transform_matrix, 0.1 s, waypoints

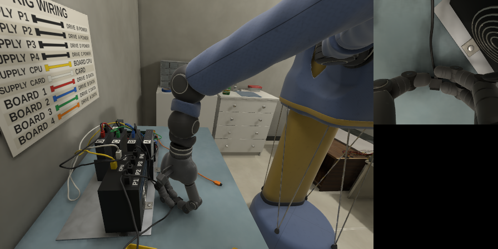R 423 -881 802, 5 -3 -100, -65 -76 -1, 10, tips 0 -20 158, 15 6 160, -15 19 159. Base. Camera 787 -902 1231, -91 9 -41, 7 100 7
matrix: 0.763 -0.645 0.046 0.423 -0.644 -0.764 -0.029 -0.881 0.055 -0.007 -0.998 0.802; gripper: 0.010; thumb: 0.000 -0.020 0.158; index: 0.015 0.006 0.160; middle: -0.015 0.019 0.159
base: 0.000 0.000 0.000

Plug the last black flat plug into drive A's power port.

matrix: 0.769 -0.638 0.043 0.422 -0.637 -0.770 -0.035 -0.880 0.056 0.000 -0.998 0.804; gripper: 0.000; thumb: 0.000 -0.013 0.155; index: 0.015 0.001 0.157; middle: -0.015 0.014 0.157
